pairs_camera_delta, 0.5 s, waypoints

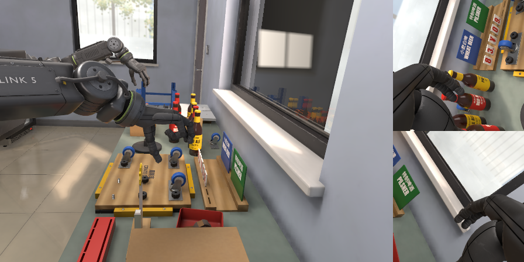R -48 34 538, 31 85 41, 76 -49 43, 64, tips 12 1 105, 20 78 105, 6 78 105, -8 34 55, -18 33 50. L -265 -221 1226, 13 83 54, -88 -15 44, 50, tips 13 -8 105, 20 -71 106, 5 -71 105, -9 -34 56, -18 -33 50. Base. Camera 519, 6 -95 -31

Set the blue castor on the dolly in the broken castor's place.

R: position x=-1 y=+0 z=+0 rotation rx=+0.0 ry=+0.0 rz=+0.0 thumb thumb_x=+0 thumb_y=-1 thumb_z=+0 index index_x=+0 index_y=+0 index_z=+0 middle middle_x=+0 middle_y=+1 middle_z=+0 ring ring_x=+0 ring_y=+1 ring_z=+0 little little_x=+0 little_y=+0 little_z=+0 | L: position x=-1 y=+0 z=+0 grip=+1 thumb thumb_x=+1 thumb_y=+0 thumb_z=+0 middle middle_x=+0 middle_y=+0 middle_z=+0 ring ring_x=+0 ring_y=+0 ring_z=+0 little little_x=+0 little_y=+0 little_z=+0 | base forward=-16 left=+47 turn_left=-3.6
